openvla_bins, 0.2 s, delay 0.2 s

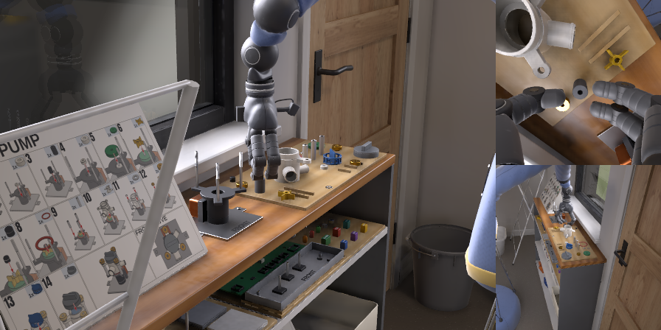R 25 21 1587, 0 95 32, 20 31 -93, 32, tips 0 -28 158, 15 27 160, -15 27 160. Camera 1427, 0 -95 -32

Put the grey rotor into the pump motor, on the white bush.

128 133 129 128 128 128 55 128 128 128 128 128 128 128 128 128
